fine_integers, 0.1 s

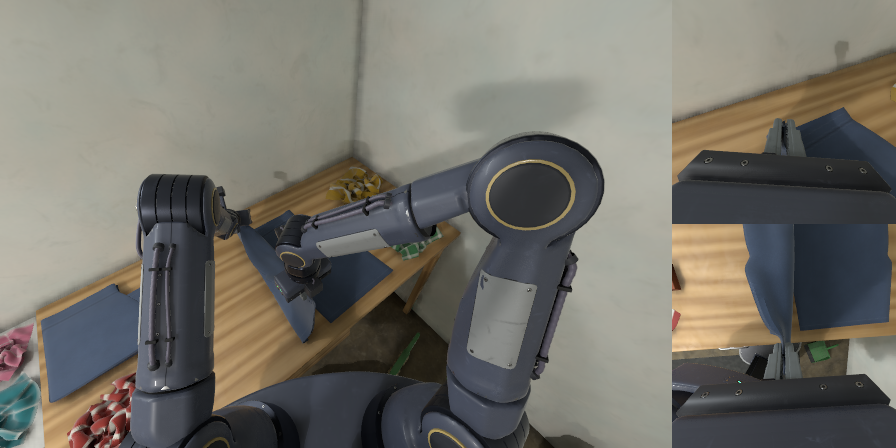R 345 42 1024, 7 4 -100, 55 -83 0, 4. L 702 272 926, 74 7 -67, 10 -100 0, 6. Base. Head -6 49. Camera 59 1 1597, 65 -7 -76, -10 -100 1
34494,4159,102393,-29834,-9032,-1281,372,70153,27243,92611,-28287,-1407,-12628,627,0,0,0,-985,8515

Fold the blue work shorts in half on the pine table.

33761,5638,102403,-29702,-9131,-1310,136,69205,29297,92691,-28242,-1571,-12618,755,561,-923,-119,-988,8514
